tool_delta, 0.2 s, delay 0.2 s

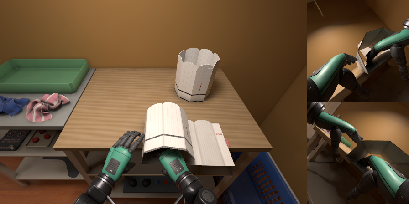R 17 546 286, -33 74 58, -39 -67 63, 96, tips 15 -12 123, 21 106 124, 4 107 125, -13 107 122, -28 105 102. L -61 505 291, 38 59 71, -27 81 -53, 96, tips 15 12 123, 21 -107 124, 4 -106 125, -13 -107 122, -28 -104 102. Base. Head 0 36. Camera 1318, 0 67 74, 100 0 0

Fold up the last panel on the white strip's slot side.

R500498501501500500500t500500500i500497501m500497501r500500500l500500500 L483509496500500500500t499500500i500500500
